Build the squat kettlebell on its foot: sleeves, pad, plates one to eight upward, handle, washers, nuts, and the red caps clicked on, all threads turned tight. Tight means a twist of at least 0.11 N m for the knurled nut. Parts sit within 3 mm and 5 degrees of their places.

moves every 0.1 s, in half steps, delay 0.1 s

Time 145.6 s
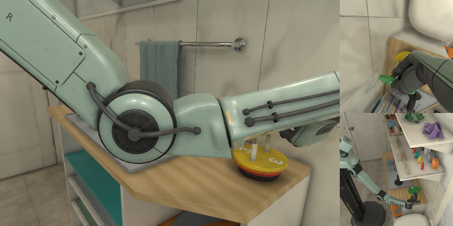C517 R571540382476494597515598510005t518542648i531564650m506569650r487552567e490525324

R495494504
hold
hold
hold
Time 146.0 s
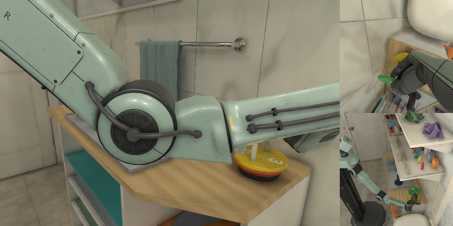C517 R571540383476493597515598510005t518542648i531564650m506569650r487552567e490525325

R497492500505500503500
R494490500
hold
hold
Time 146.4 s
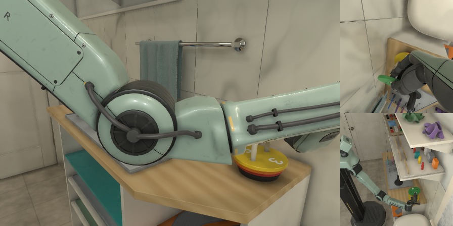C517 R571540383477492597514598511005t518542648i531564650m506569650r487552567e490526325

hold
R499506496499506514500
R499516496495512522500
R497522497496512520500
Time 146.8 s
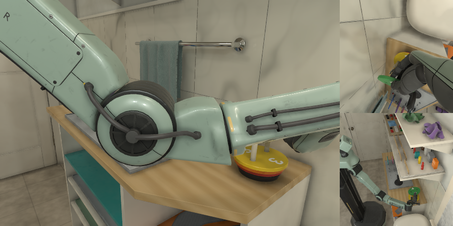C517 R571541382479493597511599509005t518542648i531564650m506569650r487552567e490526325

R499522498496508514500
R499520498
R498520501
R496526501
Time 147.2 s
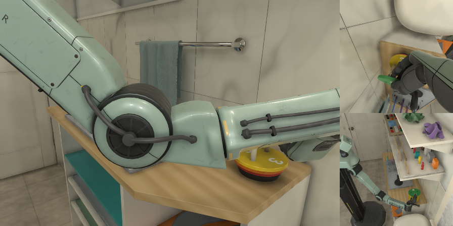C517 R571548382486496599502600504005t518542648i531564650m506569651r487552567e489527325

R497532500
R497536500
R497534500
R497518500
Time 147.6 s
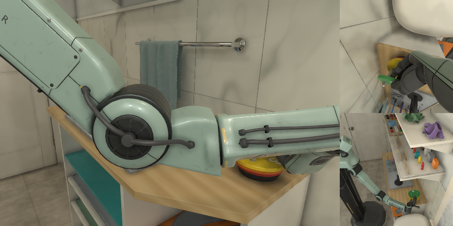C517 R571555382485496599502600504005t517542648i531564650m506569651r487552567e488527325

hold
Rt511537483m500476488
hold
R500498500498500501500t508528489i496486494m500482491
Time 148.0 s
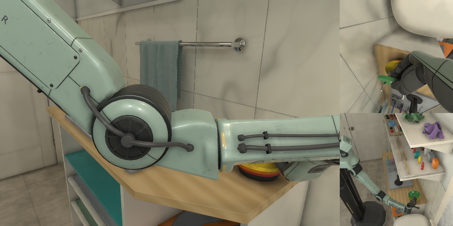C517 R571558382485496599502600504005t518542648i531564650m507569651r487552567e488527325

R503498497483500502500t502510497i499495498m500494497
R503498497470502502500t499500500i501500500m499500500
R502500499466502500500t500499500i501500500m499501500
R501504502465500499500t500499500i500500499m499501500
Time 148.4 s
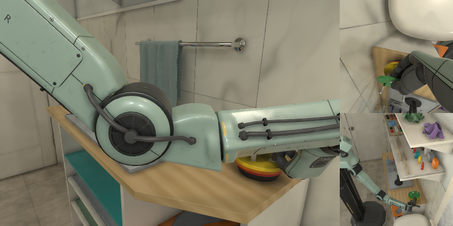C517 R572559382486512598502599488008t517542648i532566650m507570651r487552567e489527328

R502504506463500497500t500499500i499500500m500501500
R501506507462500496500t500497500i499502499m500503500
R501506510462500493500t501494500i499506499m500506499r500499503
R499506511464498494500t501492500i500510498m501509499r500499506
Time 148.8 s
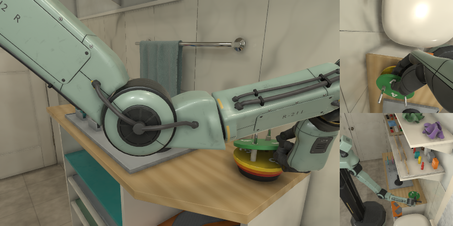C517 R572561382486537592504593464012t517540648i532570651m506572651r487552567e490526333

R499510511462498499500t502495500i499511498m501505499r500499506
R503510510460498500500r500499507
R505508509460498500500i498502499m501497498r500499506
R502508506463500500500i499499501r500498505
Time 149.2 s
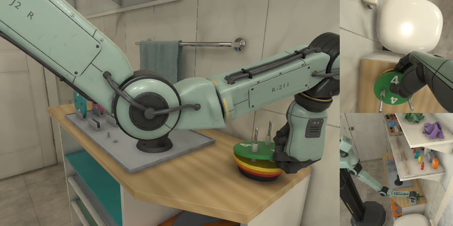C517 R572564384486565575507576436029t519534648i530583648m507581651r487550576e492521344

R505506493479500500500i500497501m501497498r500499503
R508502482i501496501
R512498474i501496501m501496499
R514494467499500498500
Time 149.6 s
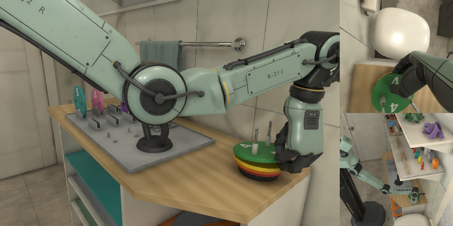C517 R573566383486574566507567426028t519534648i530580649m508580650r487548579e493520346

R517480459497498497500i500499500
R518468456499494493500m500494498
R509472461499486480500m499500500
R498478470498480470500
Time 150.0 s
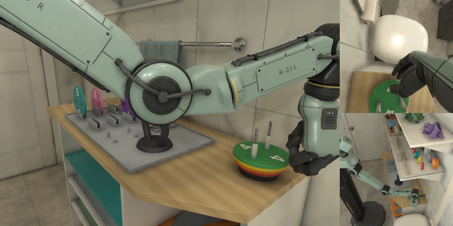C517 R577562374487575565511566426025t519533648i531578650m509577649r487549580e495518342

R487478479496476464500
R477478488497472463500m500501500
R466478495499472462500
R452478502500470463500
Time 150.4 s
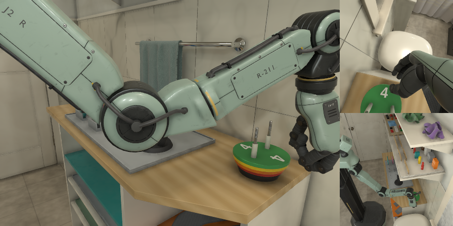C517 R575557369495579562540558429026t519534648i531578650m508578650r487549580e484530339

R435476513501468465500
R420474527500468466500
R400474541498468470500
R387474555498468476500
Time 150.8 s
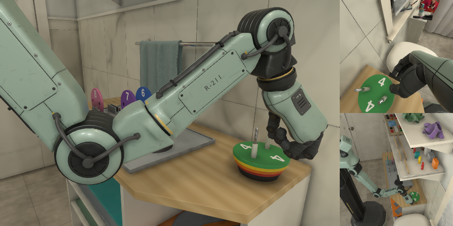C517 R562551371503579561570542442026t519534648i531578650m508579650r487549580e466543337

R382476565496470483500
R378478570494472487500
R381482573494474490500
R384484576493474492500
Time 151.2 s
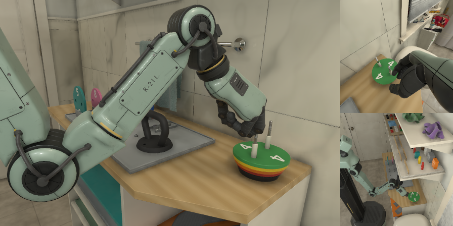C517 R534545386503582557588525459026t519534648i531578650m508579650r487549580e443551338

R386486579492474494500
R390490581493474495500
R396492581493476495500
R400494580493476495500
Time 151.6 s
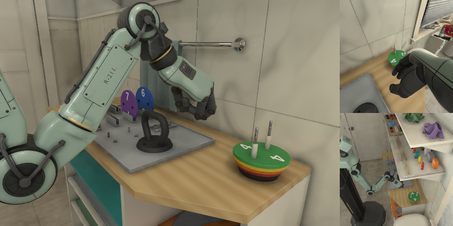C517 R512542401499585553594518473026t519534648i531578650m508579650r487549580e435553339

R403494583493474495500
R403498586496474495500
R401500590496474495500
R400500596496472495500
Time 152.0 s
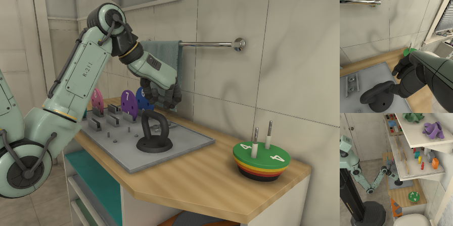C517 R490541418495588548599511489026t519534648i531578650m508579650r487549580e430553343

R400500599497470497500
R402502600499470496500
R402502600499470496500
R400500599500470497500
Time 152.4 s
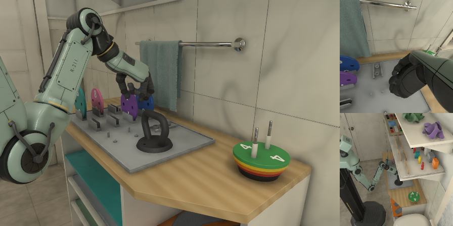C517 R468541440490590543599506509026t519534648i531578650m508579650r487549580e426552351

R397496599500472497500
R397494599502472496500
R396494594502472496500
R394492591503472497500
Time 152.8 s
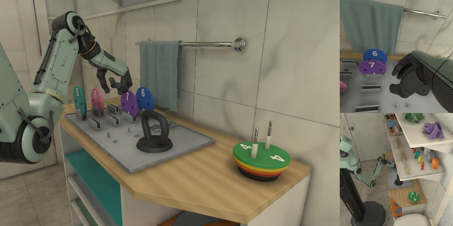C517 R446541461485591540595503530026t519534648i531578650m508579650r487549580e421548363

R392490590503474497500
R392490590503474497500
R391492588503476497500
R391498585503478497500
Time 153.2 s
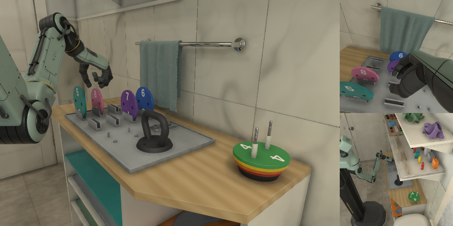C517 R420538483480591537586499550026t519534648i531578650m508579650r487549580e412541378

R409510573503482497500
R432522556504486499500
R461520531
R485510510503496500500
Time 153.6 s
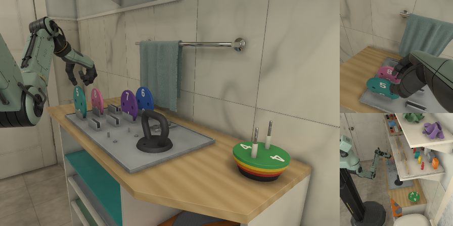C517 R403541497478591535580496560026t519534648i531578650m508579650r487549580e408537383

hold
R500502500
hold
R498510504t500503500i500496500m500496500
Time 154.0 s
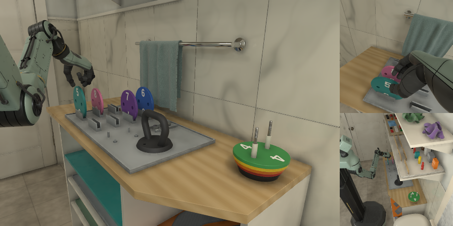C517 R401542498477591536579496561026t519534648i531578650m508579650r487549580e407537383

R497520508t500504500i500495500
R495528510i500495500m500495500
R493528511500500503500t500503500i500495500m500495500
R493528511t500503500i500495500m500495500
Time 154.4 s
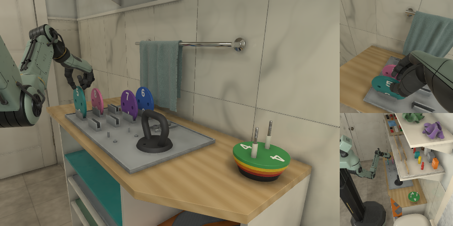C517 R401547500477591535579496561017t519537648i531573650m508574650r487549580e407537383

R496526511t500503500i500495500m500495500
R498520507t500503500i500495500m500495500
Rt500504500i500495500m500495500
Ri500494500m500495500
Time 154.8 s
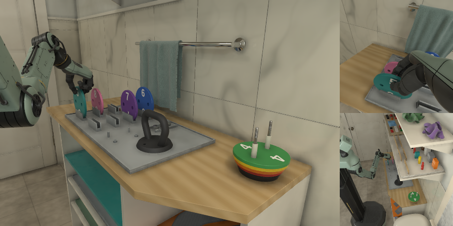C517 R400552502476591535579497561008t520540648i531568650m508568650r487549580e407537383

Rt501508498i499495498m499496498r500500499
Rt502522492i497490495m499491494r500500497
Rt504535484i496485492m498486491r500500496
Rt505535484i496483492m499485491
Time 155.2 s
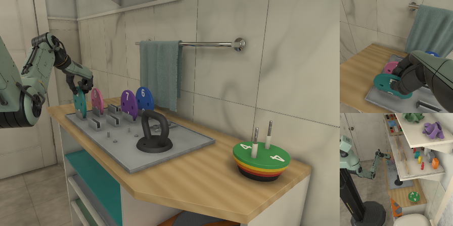C517 R400551502476590535579497561005t520542648i531566650m508566650r487549578e407538383

Rt505534484i496482492m499483491r500500497
Ri497481492r500500497
Rr500500497
R500478500r500501497
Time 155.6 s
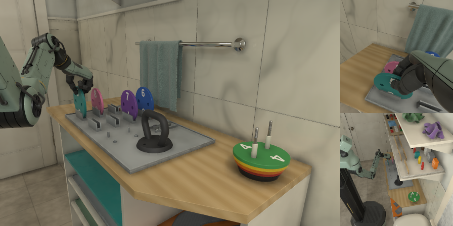C517 R400552502476590535579497561004t520544648i531566650m509566649r487549574e407538383

R500452500r500501497
R508428493503502500500
R520414477i494483492r500501497
R545424454500504500500
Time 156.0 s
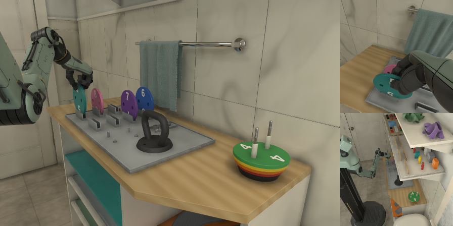C517 R400545502477591535580497560004t520543648i533565650m509566649r487550571e407536385

R569442436500508500500
R585458427500510500500r500501498
R589464426498512501500
R592468429498512501500
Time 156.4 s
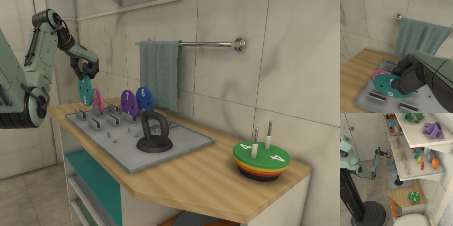C517 R416532487479590537583497555004t519543648i532565650m509566650r487551568e413540380

R595472432498512501500
R598476437497514503500
R604480443497516503500
R607484450498516504500
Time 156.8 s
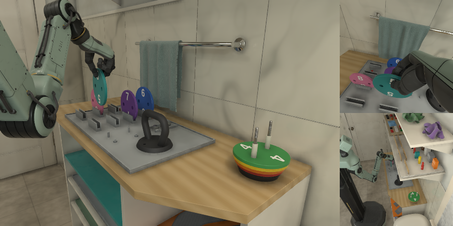C517 R434528475481591538588499548004t519543648i532565650m509566650r487551567e419542377

R610488456497516505500
R613492463497518508500
R616496472497522508500
R615502478498522510500
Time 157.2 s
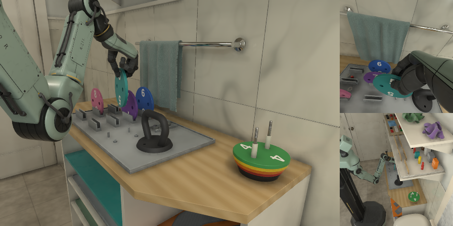C517 R462527465481590538594505534004t519543648i532565650m509566650r487551567e433542375

R615504483496522511500
R616506488496524514500
R616506490497526515500t506534484m497482490
R614510489500528518500
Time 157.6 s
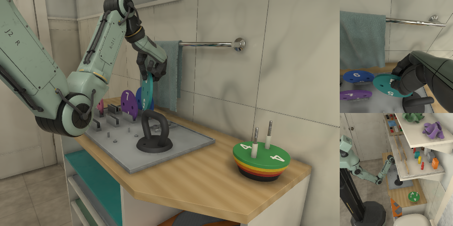C517 R487530462479589539597516517004t519543648i532565650m509567650r487551567e445537377

R616512488500530521500
R610512484501530526500
R604512480503530529500
R593510473506530529500
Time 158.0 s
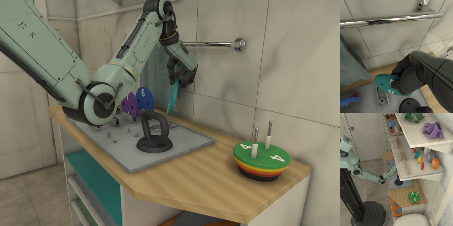C517 R509534461473586543595531499004t519543648i532565649m508567650r487551567e456532379

R582508467506528529500
R572504462509528529500t508535484
R569502457513528531500
R564500448515526529500
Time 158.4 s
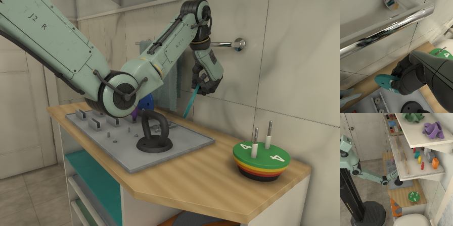C517 R530538454464575556581555479004t519542648i531564649m508566649r487551567e472526374

R560496441518526530500
R556492433519526528500
R554488425522524529500
R551486412523522527500
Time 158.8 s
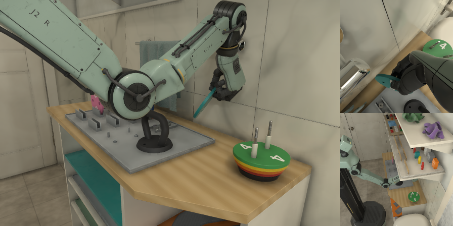C517 R542538443462560570565571473004t519542648i531564649m508566649r487551567e478525367

R552482400525520526500
R549480395526518525500
R547482392526516525500
R545488390525514523500
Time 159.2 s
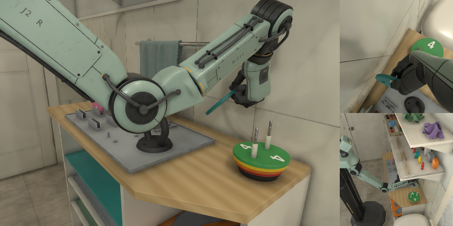C517 R554535423465539585546586479004t519542648i531564649m508567649r487551567e485527352

R544494391527510522500
R541504391527506522500
R542512393524506522500
R537516405523504520500
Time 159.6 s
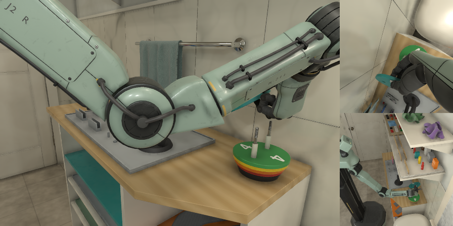C517 R565535397468515594527596494005t519542648i531564649m508567649r487551567e491525333

R530518421520502517500
R518512453512500511500
R504502483505500506500
Rt509536483
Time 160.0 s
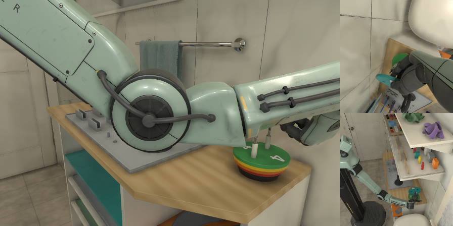C517 R571538382468502595518598504005t519542648i531564649m508567649r487551567e495521326

hold
hold
hold
R499510498496502511500
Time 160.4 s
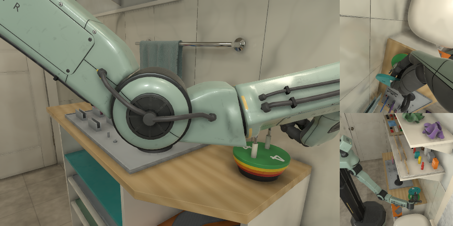C517 R571538383468502595518598504005t519542648i532564649m508567649r487551567e495521326

R500524500490504519500
R498526501492504518500
R498522501496502511500
R497520500
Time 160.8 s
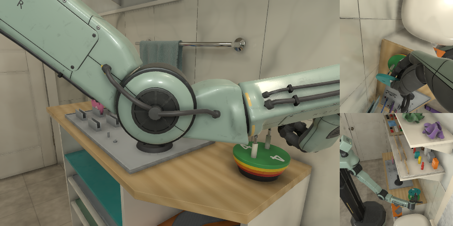C517 R571544383470506595508600496005t519542648i532565649m508567649r487551567e496519327

R497520500503500503500
R497526500
R497530500
R497534500
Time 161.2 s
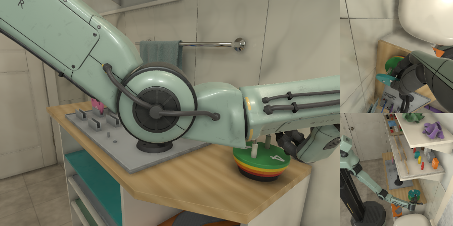C517 R571551383470506595507600495005t519542648i532565649m508567649r487551567e496519327

R497532500
R497516500
R499502498
hold
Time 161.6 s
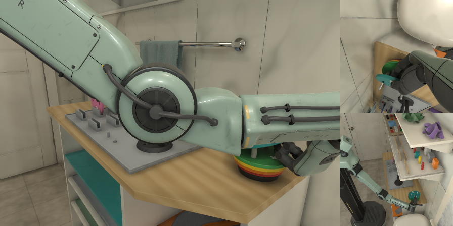C517 R571558383470506595507600496005t519542648i532565649m508568649r487551567e496519327

hold
R500496497486502499500t507528489i496488495m499485493
R502496496470502499500t502510497i499496498m499495498
R503494497467502499500t500499500i501500500m500501500
